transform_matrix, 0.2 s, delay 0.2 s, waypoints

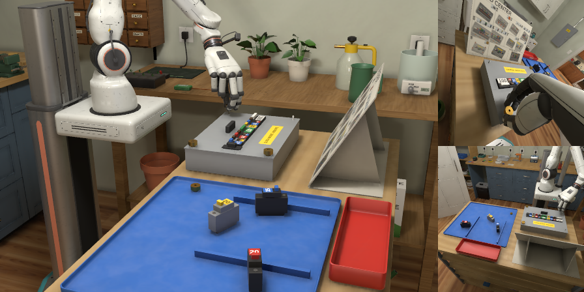R 414 158 110, -1 0 -100, 71 -71 0, 18, tips 22 47 176, 34 86 178, 9 87 177, -14 61 79, -31 59 72. Base. Camera 953 -1416 599, -32 88 -36, 94 34 -2
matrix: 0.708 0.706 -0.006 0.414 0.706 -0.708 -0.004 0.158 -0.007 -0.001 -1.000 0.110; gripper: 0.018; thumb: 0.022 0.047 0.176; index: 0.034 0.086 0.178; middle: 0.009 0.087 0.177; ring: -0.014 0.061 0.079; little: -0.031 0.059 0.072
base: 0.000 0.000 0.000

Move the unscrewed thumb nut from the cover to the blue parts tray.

matrix: 0.720 0.694 -0.003 0.414 0.694 -0.720 -0.002 0.158 -0.003 -0.001 -1.000 0.116; gripper: 0.004; thumb: 0.023 0.059 0.173; index: 0.033 0.081 0.177; middle: 0.009 0.083 0.176; ring: -0.015 0.061 0.079
